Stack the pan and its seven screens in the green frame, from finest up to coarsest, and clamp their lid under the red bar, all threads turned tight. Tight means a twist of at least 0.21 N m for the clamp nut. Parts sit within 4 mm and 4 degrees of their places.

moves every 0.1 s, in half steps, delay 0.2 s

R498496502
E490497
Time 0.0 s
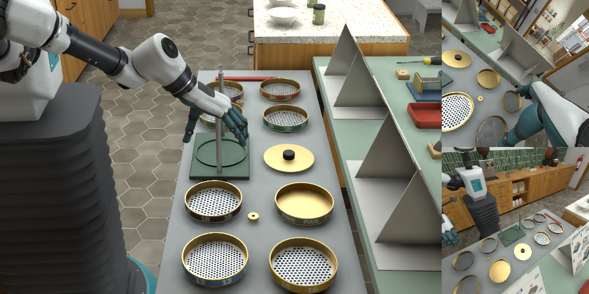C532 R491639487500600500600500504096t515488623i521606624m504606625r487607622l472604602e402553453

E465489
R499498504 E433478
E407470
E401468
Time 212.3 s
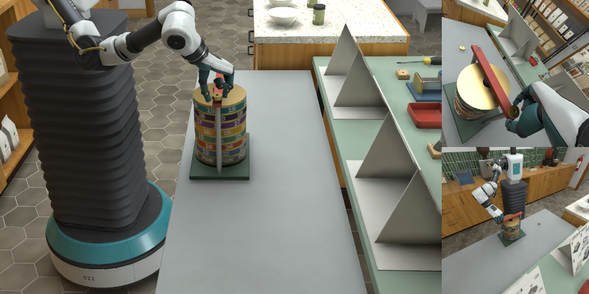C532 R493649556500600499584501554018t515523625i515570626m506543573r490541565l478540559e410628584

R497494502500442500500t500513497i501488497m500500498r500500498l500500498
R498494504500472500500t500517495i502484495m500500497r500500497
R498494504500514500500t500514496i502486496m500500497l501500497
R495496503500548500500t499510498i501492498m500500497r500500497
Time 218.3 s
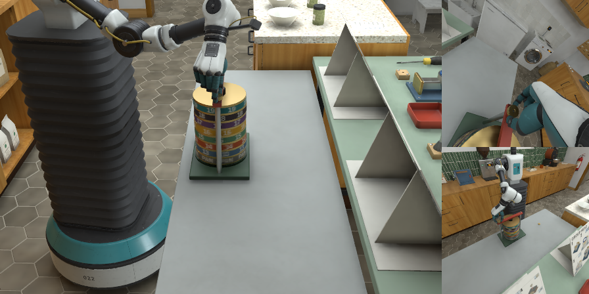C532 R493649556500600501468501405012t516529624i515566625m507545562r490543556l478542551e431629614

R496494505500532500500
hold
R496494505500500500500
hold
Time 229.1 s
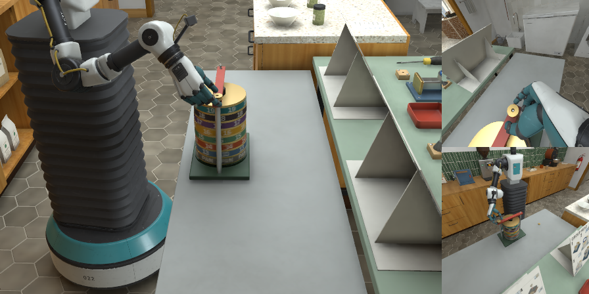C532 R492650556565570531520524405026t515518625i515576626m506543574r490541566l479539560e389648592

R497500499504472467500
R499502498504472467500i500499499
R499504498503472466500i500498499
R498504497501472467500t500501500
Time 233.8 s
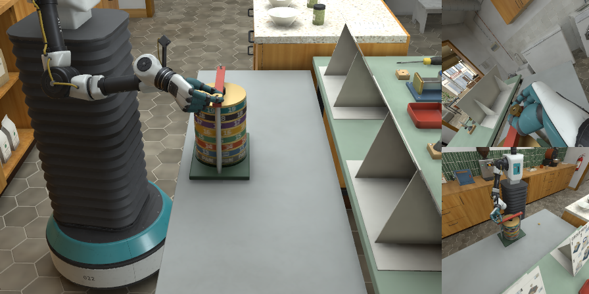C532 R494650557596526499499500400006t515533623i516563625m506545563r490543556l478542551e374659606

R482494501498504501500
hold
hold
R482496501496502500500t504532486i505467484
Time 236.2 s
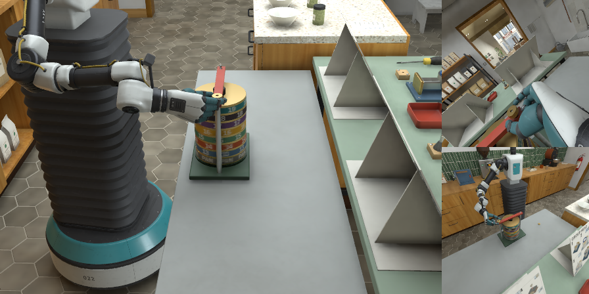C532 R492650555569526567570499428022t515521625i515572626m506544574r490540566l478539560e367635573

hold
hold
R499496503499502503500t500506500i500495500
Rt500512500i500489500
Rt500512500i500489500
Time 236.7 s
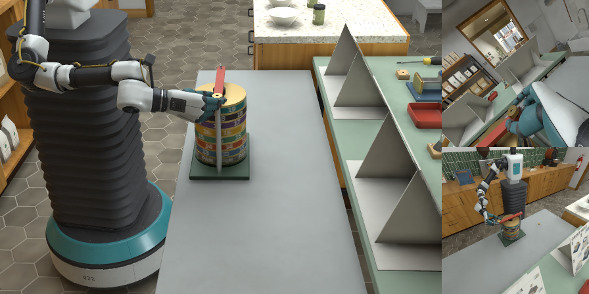C532 R492650555569526568570500429021t515522625i515571625m506544574r490540566l478539560e367635573

Rt500503499i500498499
Rt502517494i503484494m500500498r500500498l501500498
Rt504532486i506470486m500500497r500500497
R499496503500502500500t505538481i507464481m500500497r500500497l501500497
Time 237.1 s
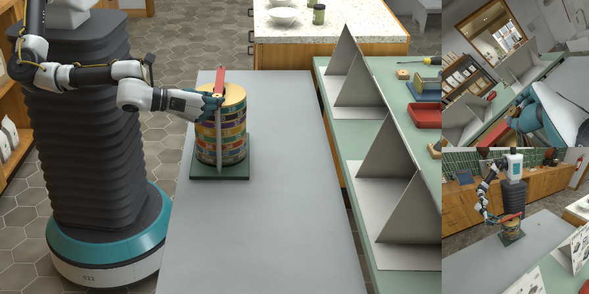C532 R492650555569527567570500428012t515528625i515566626m506544574r490540566l478539560e367635573

R498498504500510500500m500500497r500500497
R498498504500520500500t505540481i508463481m500500497r500500497l501500497
R496496505500526500500m500500497r500500497
R497496507500528500500i507463481m500500497r500500497l500500498
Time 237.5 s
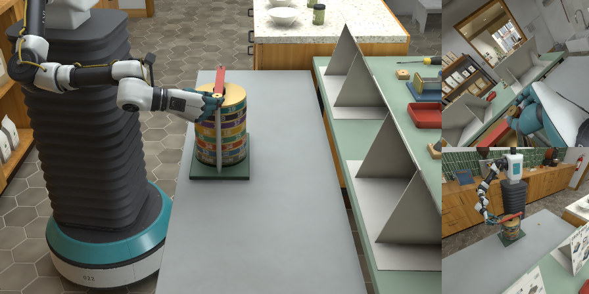C532 R492650555570527566568500427010t515529624i515564624m506544571r490540563l479539557e366636574

R497496507499528498500t505539481m500500497r500501497l500500498
R497498507499528498500
R499496505499530498500i507461480m500500497r500501498l500501498
R500498507500532500500
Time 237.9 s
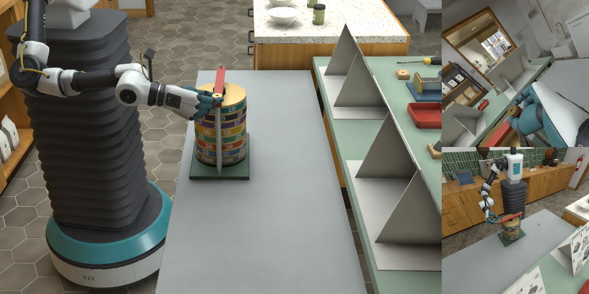C532 R491650556580528553555500416010t514530624i516565625m507544567r490540559l479539554e364643581

R500498507500534500500t507537483i507460479m500501497r499501498
R501498506499534498500
R501498506499536498500t508535483i507460479r500501499l500501499
R501498506499534498500t508536483i507459478r500502499
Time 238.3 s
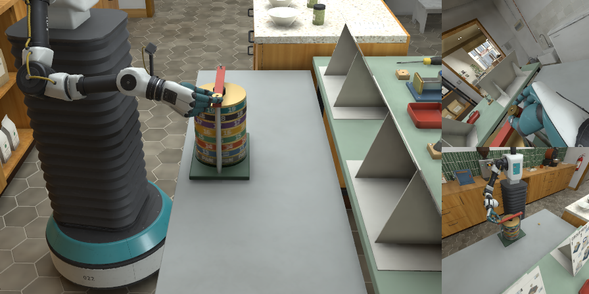C532 R491650556589528536538500407009t513532623i516567626m507544564r490541557l479540552e365650589

R507498508499534498500
R507498508500532500500i507461480l500501500
R510498508500534500500
R510498508499534498500
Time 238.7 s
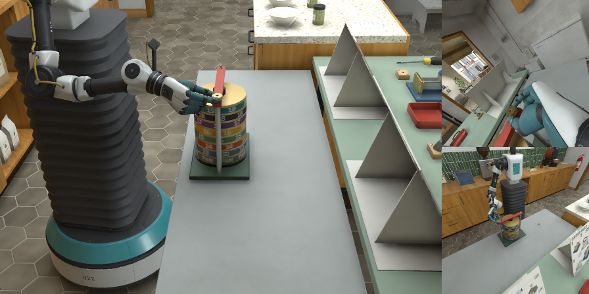C532 R490650556595527516517500401009t513532623i516565625m507545563r490543556l478541551e368656599

R514498508499530498500t506533485i506469485
Rt505528488i505474488m500500501r500500501
R516498504500506500500t505523492i504479492m500500502r500499501l501499501
Rt505517495i503483494r500499502
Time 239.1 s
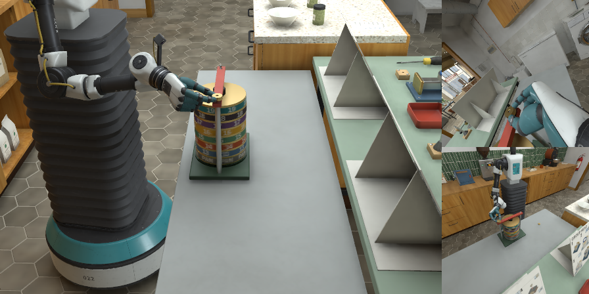C532 R489650556596527495495500400006t513533623i516562624m507545562r490543556l478542551e373660608

Rt504511497i502487496m500499503r500499502l501499502
Rt503506499i500492498m500500502
R517498501497500499500t502503499i501496499m500500501
R514500501496498500500t500501500i501500500m500501499r500500499l500500499
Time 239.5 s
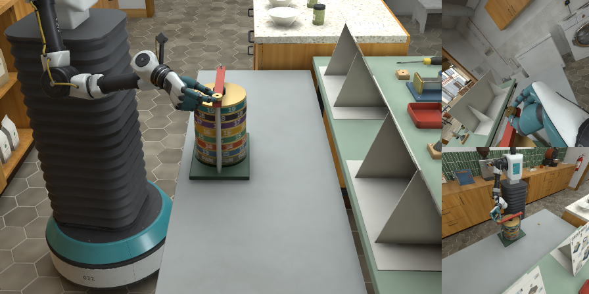C532 R489650557596527492492500400007t513532623i516564625m507545565r490542558l479541552e374660610

R515500498496486500500t500498500i501501500
R513500494498472501500t501497500i501503500
R508500493498462501500t502489500i501508500m500499503r500500502l500500502
R503498493500458500500t502487501i500510500m500499505r500498503l500500503
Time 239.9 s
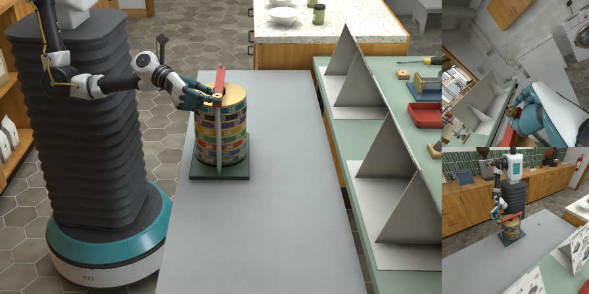C532 R491650557596527495495498400012t512530623i515568625m507545565r490542558l478541552e374660609

R501498495501456502500t502487501i499506500m500499507r500499506l500499503
R500496496501456502500i499500500m500500505l500500502
R500494496501460502500t500500501m500500504r500500504l500500502
R501496497501464502500t500503500
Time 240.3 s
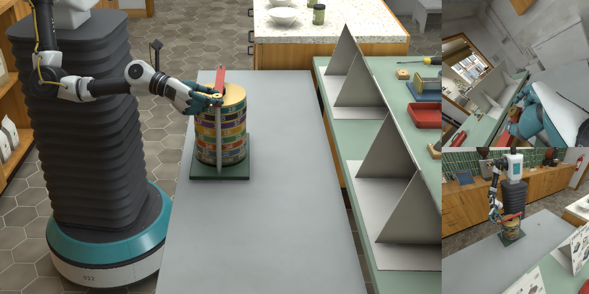C532 R492650556594527520522498402028t515517624i516577625m507544570r490540561l478540555e368655597

R503496498501468502500t500507500i500496500r500500502l501499504
R503498498500470500500t500502500i500499500l501499503
R502496496503472501500t500512498i501488498m500500499r500500499l501499501
R501496497503474501500t500501500i500499500m499500501r500500501l500500501
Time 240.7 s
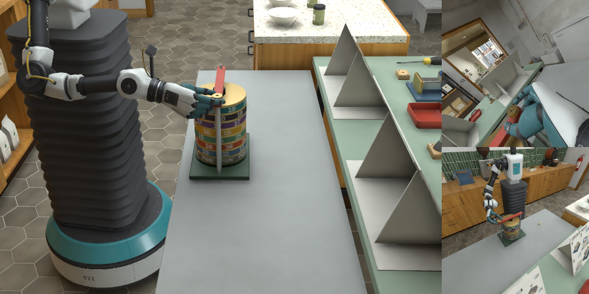C532 R492650556586527543545499411026t515518624i515574625m507544574r490540565l478540558e365648586

R500494500500480500500t501511498i501489498m500500499r500500499l500500499
R499496503500488500500t500497501i499504501m500500501r500500501l500500501
hold
Ri499506501
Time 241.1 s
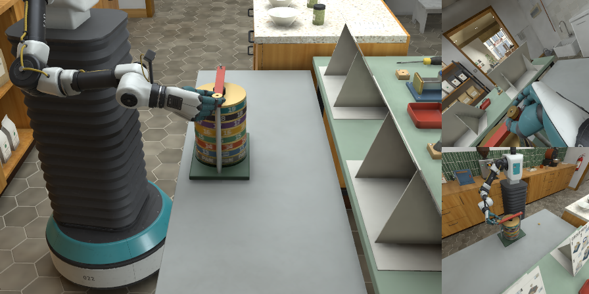C532 R492650555577527558560500420016t515525624i516567625m506544574r490540566l479539559e365640578

hold
Ri500501500
hold
R499496503498498501500
hold
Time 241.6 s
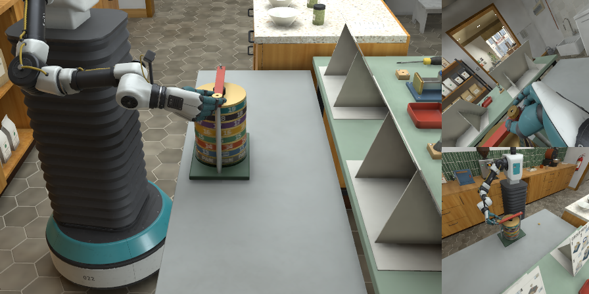C532 R492650555576527559562500421021t515522625i515572626m507544574r490540566l479539560e365639577

Rt500513500i501488500
R499498505
Rt500507500i500492500
Rt501511496i501489496m500500499r500500499l500500499
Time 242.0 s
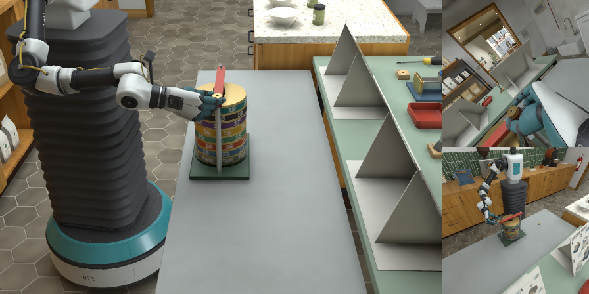C532 R492650555575527560562500422013t515527625i516566626m507544574r490540566l479539560e365639577

Rt502526489i504474488m500500497r500500497l500500497
Rt504536482i507464481l501500497
R499498503500504500500t504538482i507463481m500500497r500500497
R498498504500514500500m500500497r500500497l501501497
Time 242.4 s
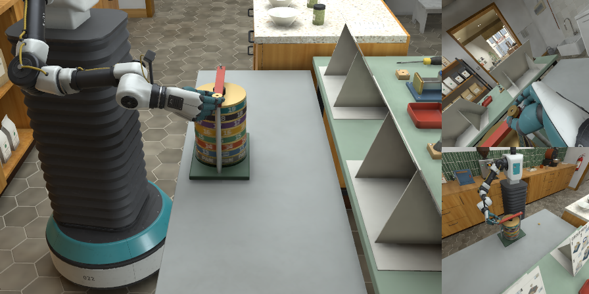C532 R492650556575527560562500422011t515529624i515565625m507544572r490540564l478539558e365639577

R496496505500524500500t504538482i507464481m500500497
R497496507500528500500m500500497r500500497l500500498
R497496507500530500500m500500497r500500497l500500498
R497496507499530498500
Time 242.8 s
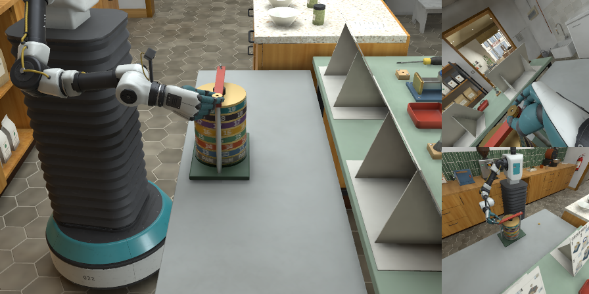C532 R492650556581528552554500416010t515530624i516565625m507544569r490540561l479540555e365643580

R497498507499532498500i507463480m500500497r500501497l500501498
R500498507499532498500
R499498505500532500500m500500497l500501498
R496498505500532500500t506535483i507462480m500501498r499501499
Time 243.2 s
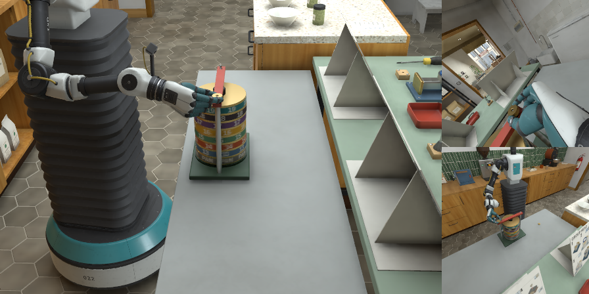C532 R492650556589527535537500407009t514531623i516566625m507544565r491541558l479540552e365650589

R491496505499530498500
R491498505499530498500
R491496505500532500500r500502499l500501500
R491496505500532500500
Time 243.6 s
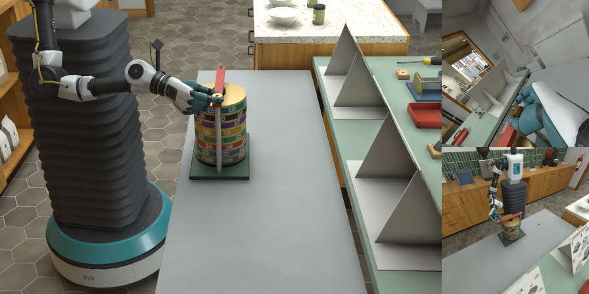C532 R493650557595527517518500402008t514532623i516565625m507545563r490542556l478541551e369656598

R489494504498528501500
hold
R485494502498508501500
hold
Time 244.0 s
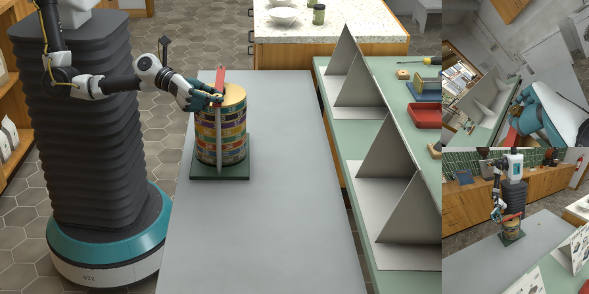C532 R494650557596527499499500400006t515533623i516563625m507545563r490543556l478542551e374659607

R484494500500502500500
Rt504529487i505470485
R484496500497500499500t501513496i501486496
R485496502494498501500t500499500i500501500
R486496499494486501500t500498500i501502500
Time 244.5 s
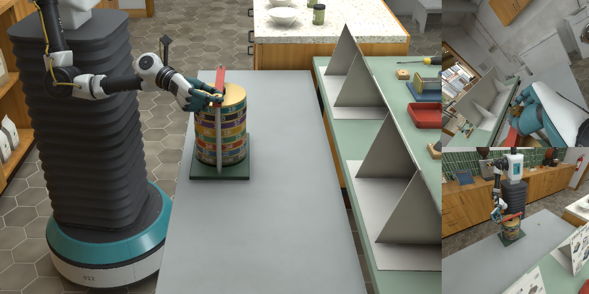C532 R494650557596527498498500400006t515533623i516563625m507545563r490543556l478542551e375660608

R488496496498472501500t500497499i501503499
R493496492500460500500t499489500i500509500m500499504r500498504l501498502
R500498493501456502500t499488501i499511500m500499506r500499503l500499503
R504498495501456502500i499507500m500500506r500498507l501498505
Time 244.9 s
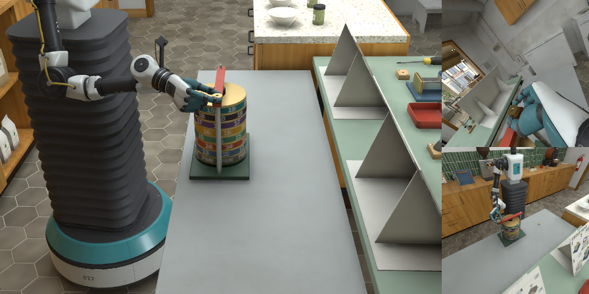C532 R492650556596527505506498400014t516528623i516568625m507545563r490543556l478542551e371658604

R502496496501460502500t500497501i499501500m499500506r500500504l500499504
R501496497500464500500m499500505r500500504
R501496497500468500500t500501500i500498500m500499504r500500502l500500502
R501496497500470500500t500501500i500499500m500500502r500500502
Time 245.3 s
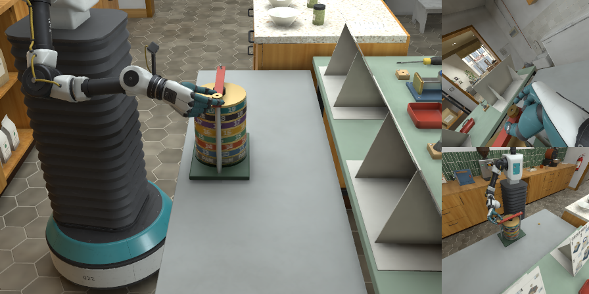C532 R492650556590527533534499406029t515517624i515577625m507544570r490541562l479540556e366652592

R501496497501470502500t500505499i500496499m500500501r500499503l501499502
R501496497501472502500t501517497i502485497m500500499r500499500l501500500
R502496499501472502500t500503500i500497500m500500501r500499501l500500502
R502496499501474502500t501509499i501491499m500500499r500500499l500501500
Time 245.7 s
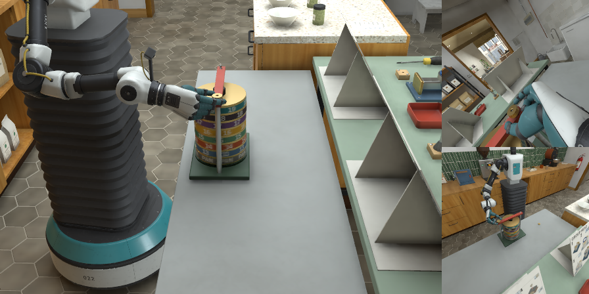C532 R492651556582527551553499415026t515519624i515575625m506544574r490541565l478539558e364645582

R500496500501478502500t499495501i498505501m500500501r500500501l500500501
R501494502500482500500i499504501
Rt499495501i499506501
Rt500498500i500502500
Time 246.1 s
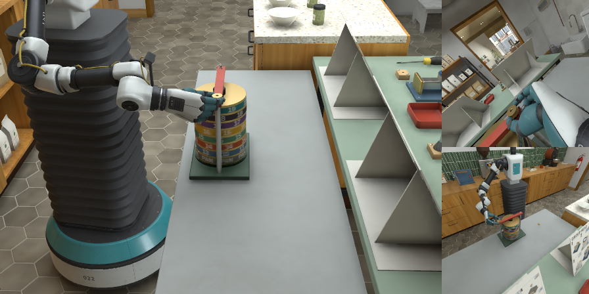C532 R492651555572527564567500425014t516526624i516567624m506543573r490540565l479540559e366637575

hold
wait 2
Rt500506500i500495500
Rt500512500i500489500
Rt500512500i500489500
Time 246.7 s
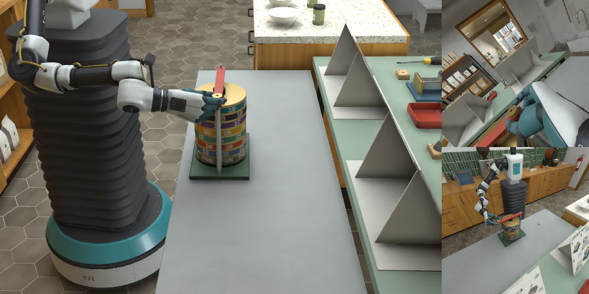C532 R492650555569527567570500429021t515522624i515572625m506543574r490540566l479539559e367635573

Rt500502500i500496500
Rt501514495i502486495m500500498r500500499l500500499
R500496504t503529488i505472488m500500497r500500497l500500497
R500496504500502500500t505539481i507463480m500500497l501500497
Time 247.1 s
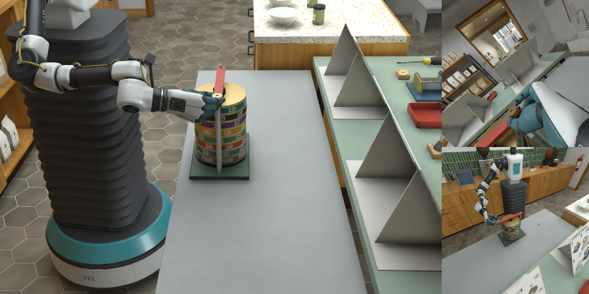C532 R492650555569527567570500428013t515527625i515566626m506543574r490540566l479539559e367635573

R498496504500512500500i507464481m500500497r500500497
R495496503500522500500t505540481i507462480m500500497r500500497l501501498
R493496504500526500500t505539481m500500497l500500498
R494494506500528500500m500500497r500500497l500500498
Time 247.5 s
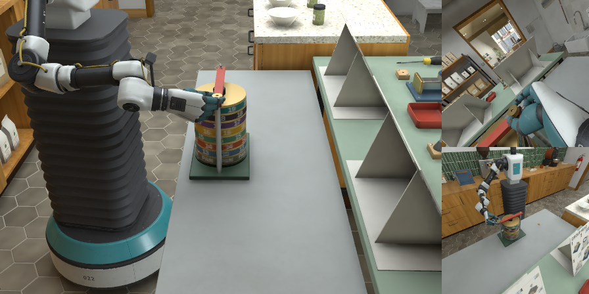C532 R492650556572527564567500426010t515530624i516565625m506544570r490540562l479539556e367636574

R497494507500528500500m500500497l500500498
R497496507499530498500m500500497r500501497l500501498
R498496508499530498500
R498496508499532498500i507461479m500500497l500501498
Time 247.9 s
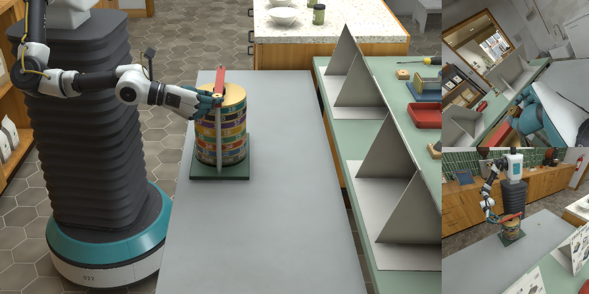C532 R492650556582528551552501415009t514530624i516565625m506544566r490540559l479540554e364643581

R499496505499532498500t507537482m500501498r499501498
R499498505499532498500
R501498506499532498500
R501498506500532500500t508536483r500502499l500501499
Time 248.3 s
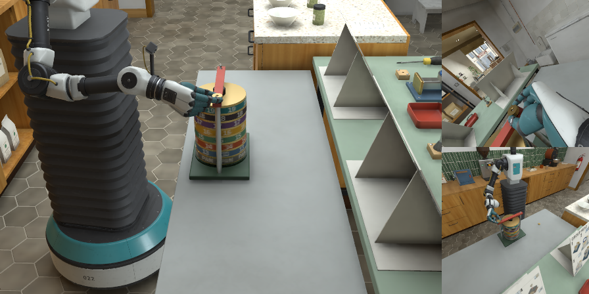C532 R491650556590528533535500406009t513532623i516567626m506544563r490542557l478541551e365651590

R501498506500532500500
R500498504499532498500
R505498504499524498500
hold
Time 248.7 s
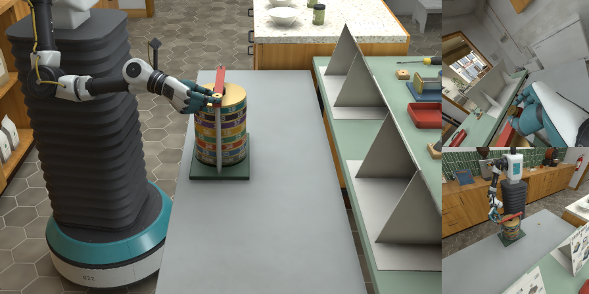C532 R490650556595528515515500401009t513532623i515566625m506545563r490543555l478542550e368656598

R508496502500504500500
hold
hold
Rt506525491i505472489
Rt502506499i501493499
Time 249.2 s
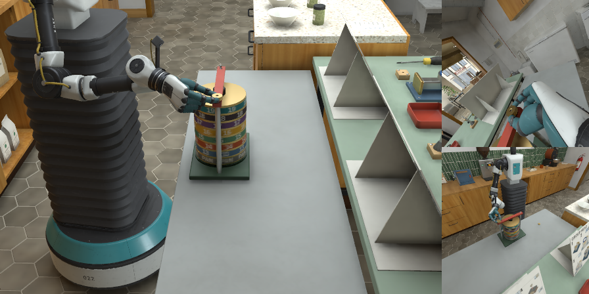C532 R490650556596527507508500400009t513532623i515566625m506545563r490543555l478542550e370658603

Rt500499500i500502500
Rt500497500i500503500
Rt501492500i501506500m500500501r500499501l500500501
Rt502488500i500510500m500499505r500498504l500498504
Rt502490501i500507500m500500506l501498506
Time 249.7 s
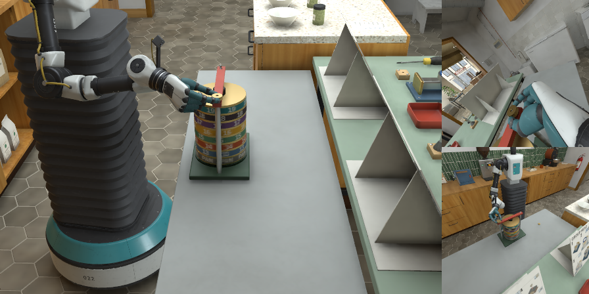C532 R491650556596527507507500400014t512528624i515569625m506545563r490543555l478542550e370658603

Rt502495501i500502500m500500506r500498506l500499503
Rm500500506r500500504l501498503
Rr500500502l501498503
Rt500501500r500500502l501499504
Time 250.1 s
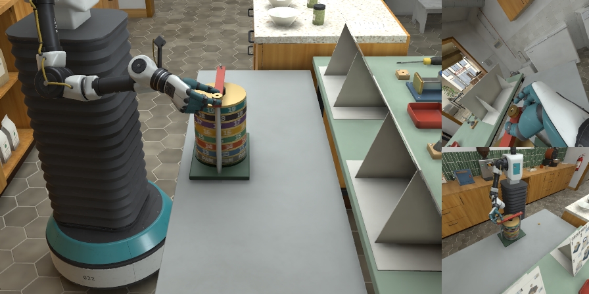C532 R492650556596527507507500400028t515518624i515576626m506544570r490541561l478540555e371658603

Rm500500501r500500502l500500502
Rm500500501r500500502
Rr500500502l500501501
R492478502498500501500
R483450503498498504500
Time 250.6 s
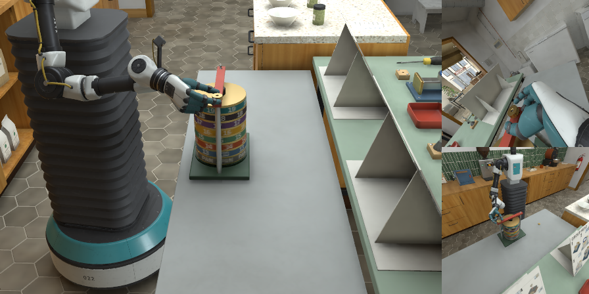C532 R492650556596527507507500400027t515518625i515576626m506544574r490541565l478538559e371658603

R487438510493494511500
R503448517488488523500
R520462525485484533500
R526474528484480535500
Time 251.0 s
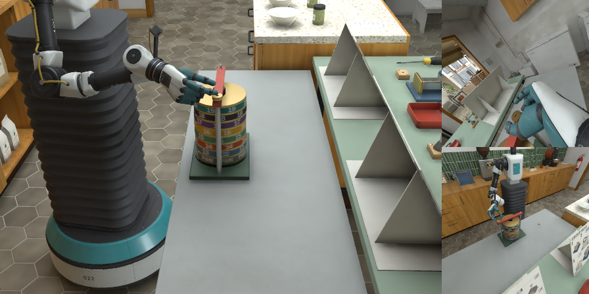C532 R489642557594532509510498401027t515518625i515576626m506544574r490541566l478539560e369656600

R525482527485482530500
R518486517490488522500
R509490511494494513500
hold
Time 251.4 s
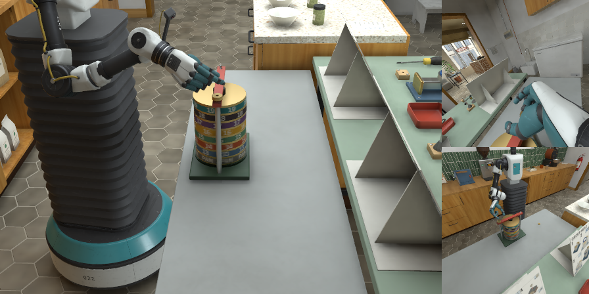C532 R494639562584552515523491403027t515518625i515576626m506544574r490541566l478539560e378655599

hold
hold
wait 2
B497502505
B491505518
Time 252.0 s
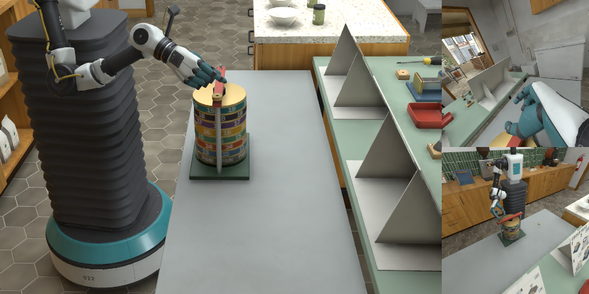C532 R494638563582556515525491404027t515518625i515576626m506544574r490541566l478539560e382655599

B483508534
B476512548
R494492506 B470515559
B465516569
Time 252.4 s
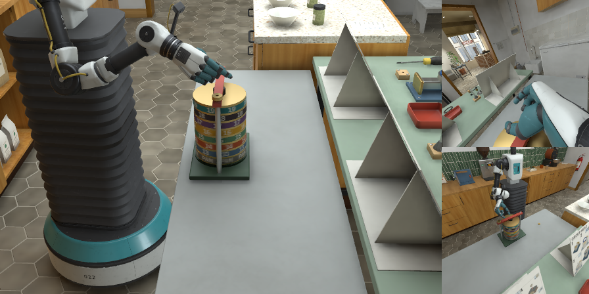C532 R498639574580556521531491405027t515518625i515576626m506544574r490541566l478539560e383655603

B463517573
B464517572
B465516569
B470514559
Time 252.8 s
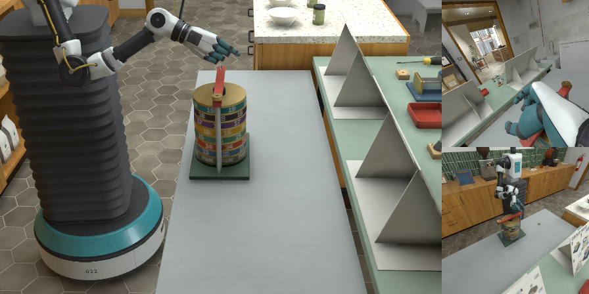C532 R504638611575556536549491413027t515518625i515576626m506544574r490541566l478539560e385655615

B476512548
B484508534
B492504518
hold
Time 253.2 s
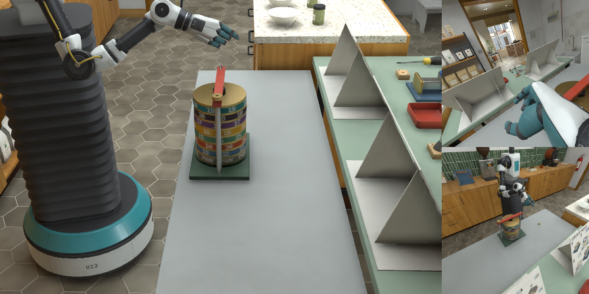C532 R503638640568555548562490422027t515518625i515576626m506544574r490541566l478539560e385655626

hold
hold
hold
hold
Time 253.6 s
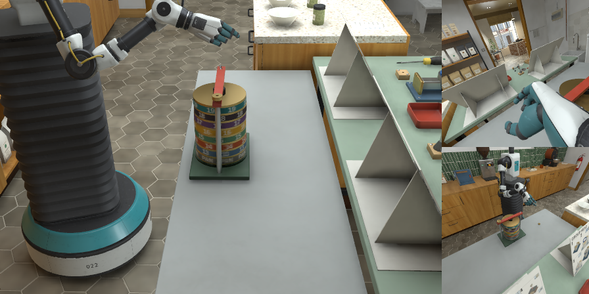C532 R503638643567556549564491424027t515518625i515576626m506544574r490541566l478539560e385655628

hold
hold
hold
R506526516489492509500
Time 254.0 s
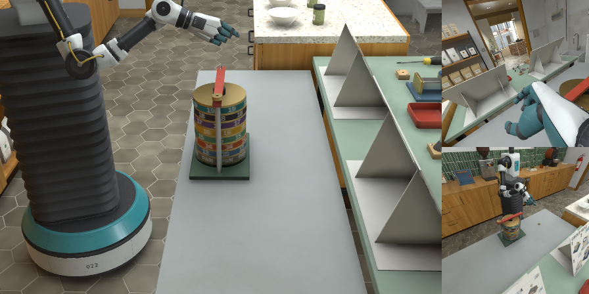C532 R503638644567556549564491424027t515518625i515576626m506544574r490541566l478539560e385655628

R511556529478486518500
R514574539470482523500
R514576539468482523500
R514576539468480525500
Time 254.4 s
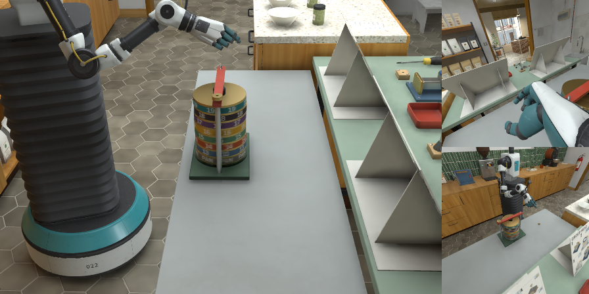C532 R504646647560565548569489428027t515518625i515576626m506544574r490541566l478539560e387655632

R514576539468480525500
R514574539468482525500
R512576539470482523500
R512576539470482523500
